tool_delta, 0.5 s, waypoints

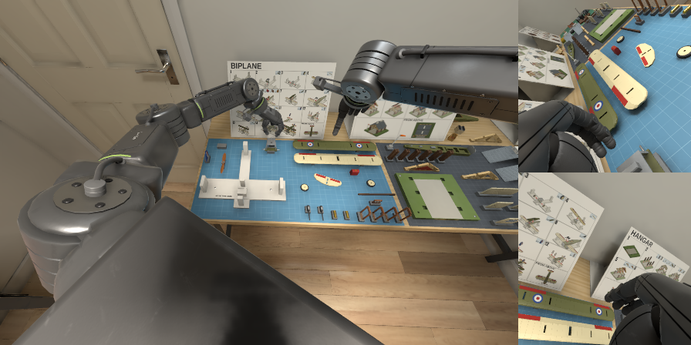R 222 342 393, 0 100 0, 54 0 84, 81, tips 13 -10 103, 18 89 104, 3 90 105, -11 90 102, -24 88 86. L 51 538 547, 0 100 0, -100 0 3, 24, tips 12 -21 104, 20 -58 105, 5 -58 105, -8 -34 56, -18 -33 50. Base. Head 32 56. Camera 1430, 0 83 55, 100 0 0

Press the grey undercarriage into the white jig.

R500500500500500500500 L500500535500500500499t500500500i500501500m500500500r500500500l500500500 B500500500
